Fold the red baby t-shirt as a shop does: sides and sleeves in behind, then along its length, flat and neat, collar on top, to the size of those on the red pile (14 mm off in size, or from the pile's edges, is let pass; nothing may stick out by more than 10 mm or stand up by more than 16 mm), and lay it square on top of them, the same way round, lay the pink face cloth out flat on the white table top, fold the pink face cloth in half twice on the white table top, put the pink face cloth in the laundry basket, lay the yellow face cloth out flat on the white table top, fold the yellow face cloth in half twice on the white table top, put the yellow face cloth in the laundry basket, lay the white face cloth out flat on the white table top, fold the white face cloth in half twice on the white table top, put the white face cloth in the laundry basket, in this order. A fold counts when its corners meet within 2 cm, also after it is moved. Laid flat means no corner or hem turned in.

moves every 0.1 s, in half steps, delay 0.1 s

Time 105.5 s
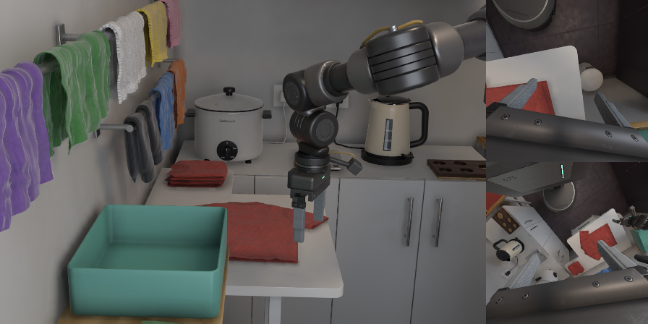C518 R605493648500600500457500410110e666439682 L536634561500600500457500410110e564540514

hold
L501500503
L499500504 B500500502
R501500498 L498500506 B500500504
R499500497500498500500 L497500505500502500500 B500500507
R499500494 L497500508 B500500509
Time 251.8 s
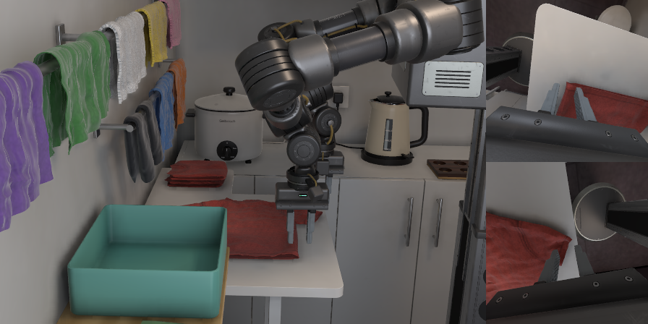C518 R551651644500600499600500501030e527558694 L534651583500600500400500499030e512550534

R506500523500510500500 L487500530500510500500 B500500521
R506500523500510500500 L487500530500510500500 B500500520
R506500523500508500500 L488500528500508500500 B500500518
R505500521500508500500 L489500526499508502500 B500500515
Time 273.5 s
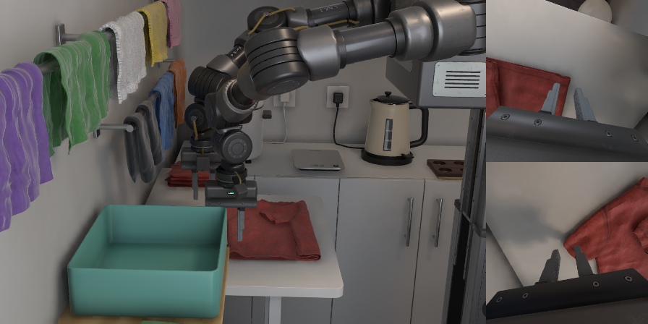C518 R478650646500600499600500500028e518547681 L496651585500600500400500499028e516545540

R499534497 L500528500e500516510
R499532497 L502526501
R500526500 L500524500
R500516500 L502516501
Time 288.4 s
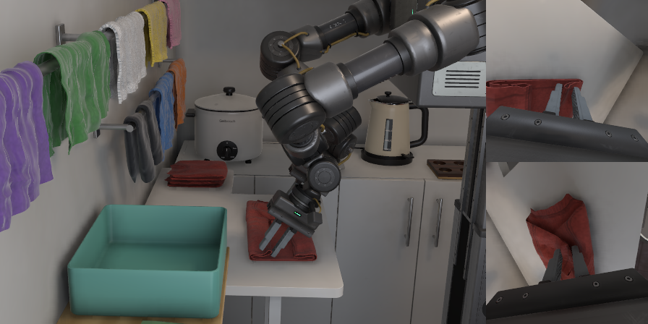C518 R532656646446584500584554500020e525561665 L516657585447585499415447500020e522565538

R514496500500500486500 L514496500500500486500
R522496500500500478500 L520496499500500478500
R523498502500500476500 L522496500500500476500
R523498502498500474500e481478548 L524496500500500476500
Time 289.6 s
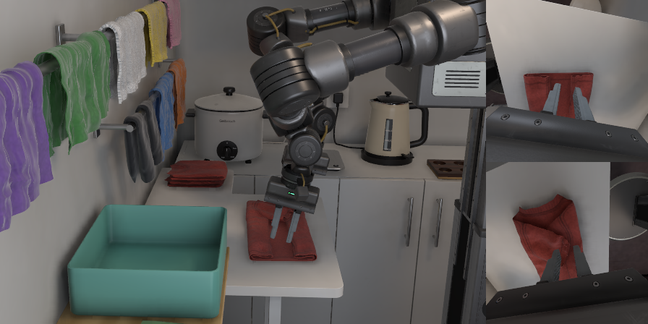C518 R536648644481598500598519500025e518547684 L524650586481598501404482520025e519553534

R486470488499500484500 L505468503494528484500
R483474486500500486516 L501472506497530486500
R475480483501500488500 L500482510502534490500
R468484476500500490519 L499490512506538492500
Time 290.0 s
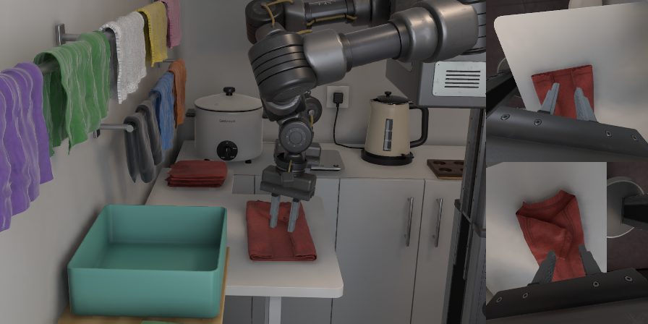C518 R533642641492600500600508501046e516542688 L524644587491600501408492539030e518546534

R467488474500500490500 L501492513507540493500
R465488473500500493520 L499492512509540494500
R467488474500500493500 L499490512509540494500
R475490480500500493500 L500494510508530496500
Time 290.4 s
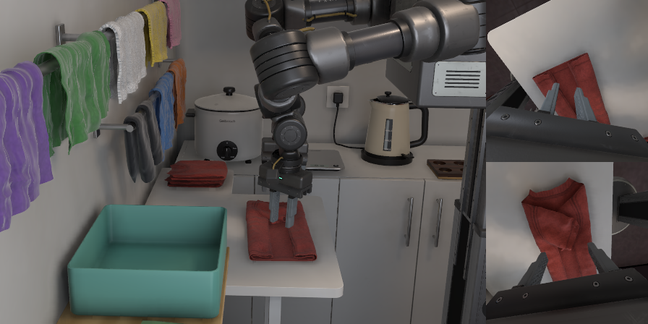C518 R526640636498600500600502501080e516539687 L524642589497600508422493562030e518545531

R485494490 L501496506504516498500
R495498497
hold
L500500500500500500500
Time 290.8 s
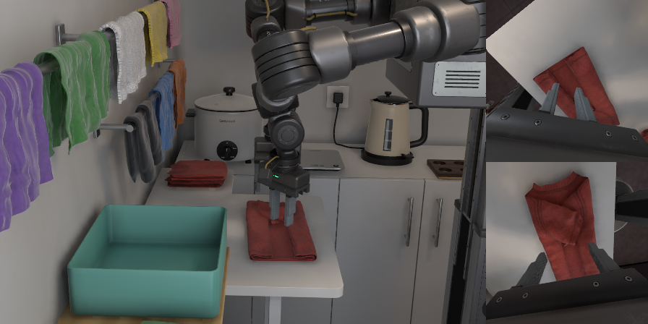C518 R524639634500600500600500500080e516538686 L524641590500599510429493570030e519544529

L500500500
hold
R501502498500500500505 L500500500500498500513
R501508488499500502500 L501506498498486499500e499502502
R502518477497500501510e503510482 L502514494499472497526
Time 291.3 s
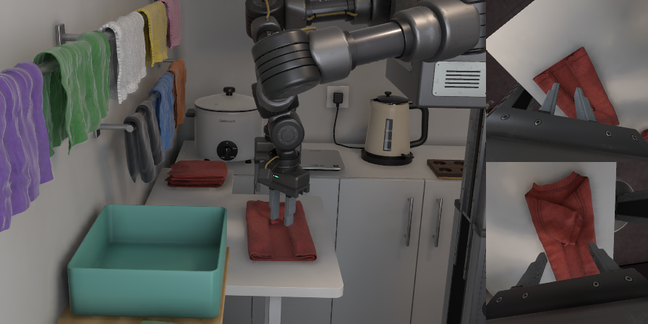C518 R524639634500600500600500500082e516538685 L524642590500599511428493569036e519544529

R502522470496500499500 L501518491498464496500
R501524467496500499505 L501520488498460496514
R501522467494500501500 L501518491498462496500
R503524468494500501505 L500520493499462497513
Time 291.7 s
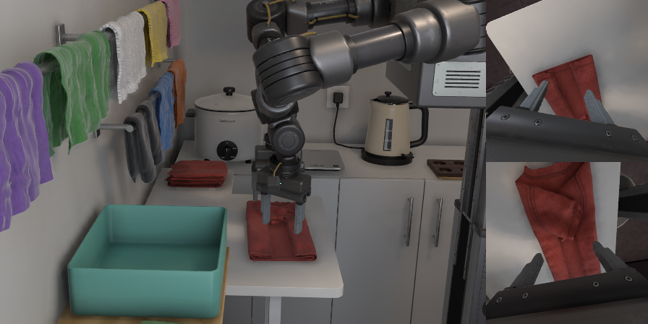C518 R524643628500600497600500501095e517541682 L524645589500600509413495550070e520547529

R502522470 L502518494499462497500
R502522470497500501505 L502518494498462496514e503512499
R503522468494500501500 L501518491498462496500e503510499
R500524468494500501505 L501520491498462496513
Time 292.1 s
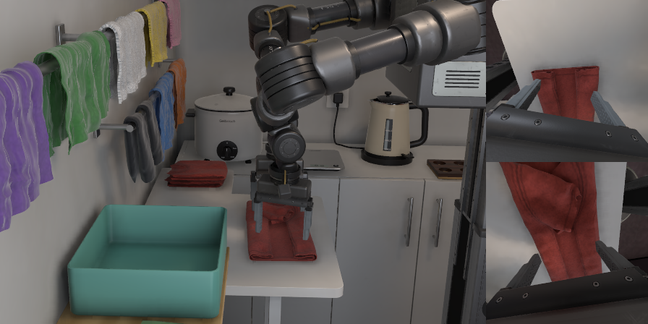C518 R524648622500600495600500501105e518545677 L524649587500600508403498526097e521550528

R502524470 L501520491499462497500
R502524470497500501500 L500518493499464497500
R500524478 L500522493498476499500
R501528491497500501500 L499526497
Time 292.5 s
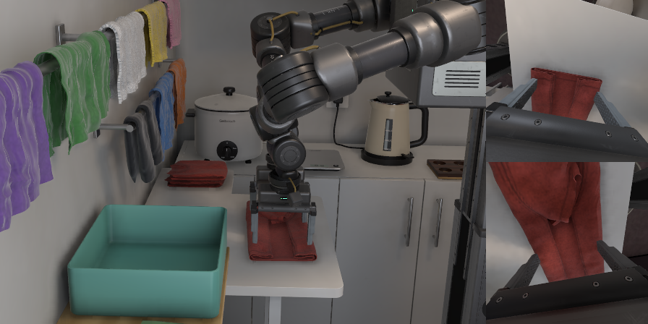C518 R524653616500600492600500500110e520550673 L524653586500600508400500502110e522553527

R500528500 L502528501
R499528504 L501526503500500500500
R499518502 L502518501
hold
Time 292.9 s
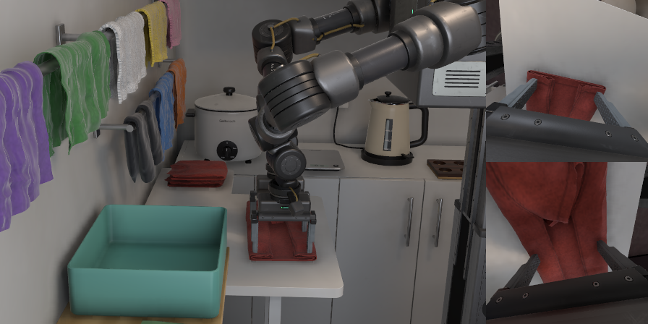C518 R524658615500600491600500501110e521554672 L525658586500600507400500499110e523557527

hold
L500500500
hold
L499502502
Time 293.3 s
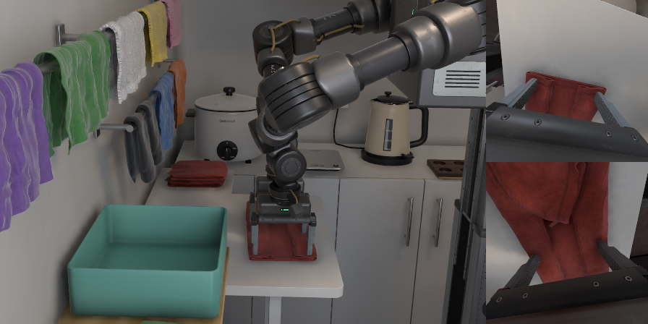C518 R524659615500600491600500501110e521555672 L525658585500600507400500499110e523558527

R500504500 L500504500
R500506500 L500508500
R503508499 L502510501
R502506501 L502508501
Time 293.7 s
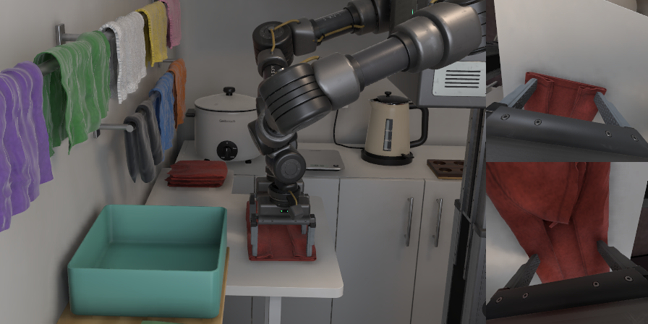C518 R524659615500600491600500501110e521555672 L524659585500600507400500499110e523559527

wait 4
L500504500
hold
hold
L500504500
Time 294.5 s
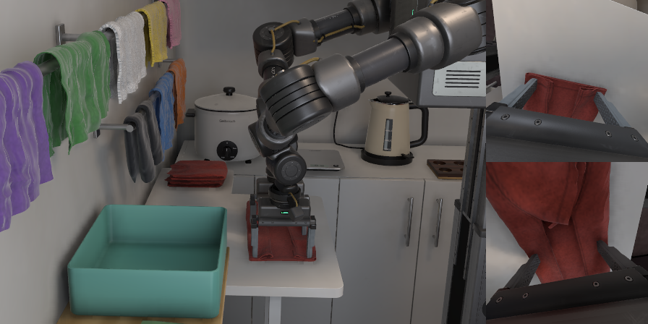C518 R525660615500600491600500501110e522556672 L525660585500600507400500499109e524559528

L500506500
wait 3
R498502499
R499502504
R499502516
R499502526
R498502530
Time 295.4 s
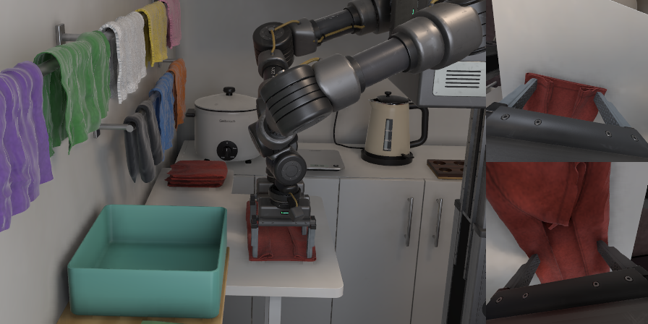C518 R525660616500600491600500501110e521556673 L525660585500600507400500499109e524559528

R500502532
R498504530
R498504530
R498504530
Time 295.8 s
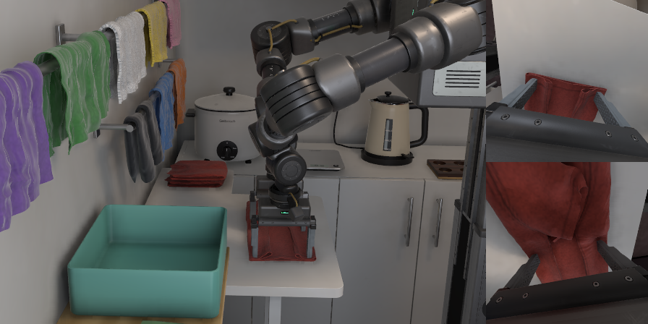C518 R524660622500600491600501501110e520556679 L525660585500600507400500499109e524559528

R500504532
R499504533
R499504533
R499504533
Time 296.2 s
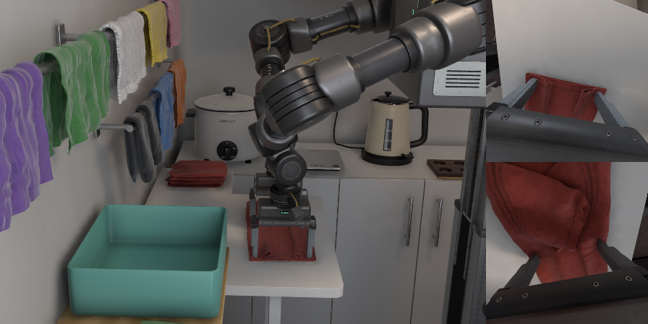C518 R525660627500600491600500501110e520556684 L525660585500600507400500499109e524560528

R499504533501500498500
R499506533
R498504528
hold
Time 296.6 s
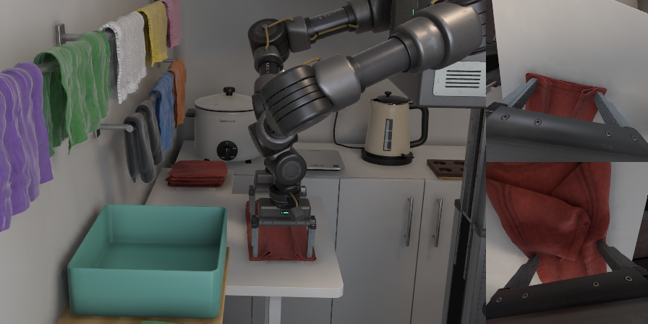C518 R524660633500600491600500500110e519555690 L525660586500600507400500499109e524560528

hold
L499506497
hold
hold
R499500502 L499500497
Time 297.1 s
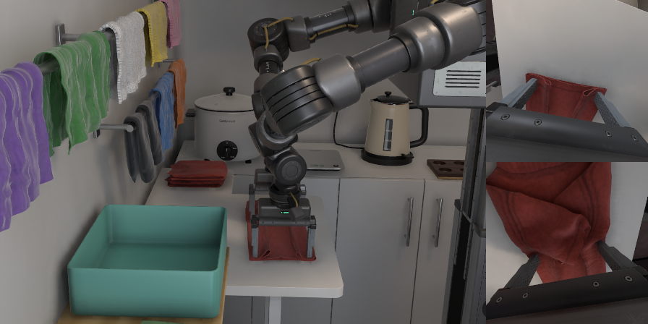C518 R524660635500600491600500500110e519555691 L525660586500600507400500499109e524560528

R500494500 L499494497
R499488497 L498490499
R499482494 L498484499
R501466496 L500470500
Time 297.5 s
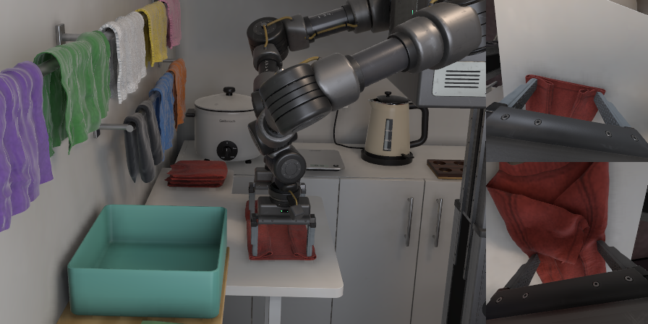C518 R524659635500600491600500500110e519555691 L524659586500600507400500499110e523559527

R501456498502500501497 L502462501500502500490
R501464498 L501470506502514501490
R499484497503500499500 L499486509501528503474
R501498496506500499500 L499498512501538503500
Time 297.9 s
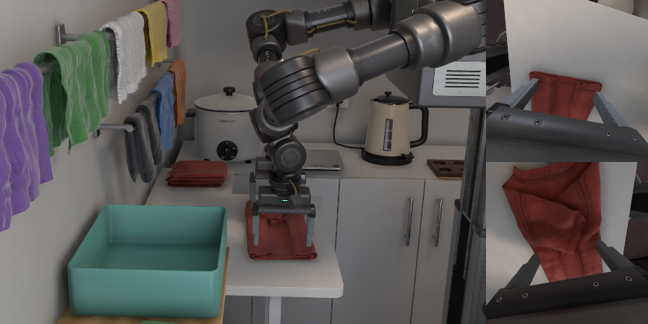C518 R524652634500600492600500500107e518550691 L525653586500600508400499505098e523555527

R498502496 L498502513501540503479
R498502496504500501500 L499502512502538504500
R499500497504500501496 L499500512502538504486
R502500497506500499500 L501500513502538504500e493492514
